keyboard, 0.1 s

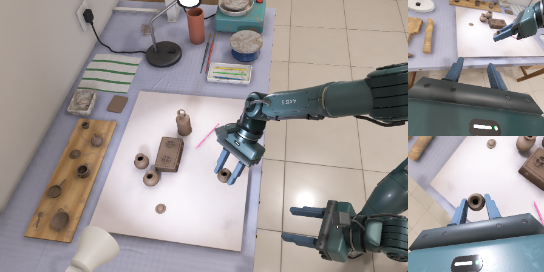R 11 775 449, -42 83 -38, -67 0 74, 38. L 153 728 292, -78 50 36, 42 1 91, 55. Camera 854, -5 80 60, 100 6 0

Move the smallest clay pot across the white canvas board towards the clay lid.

R> d3 s19 x1
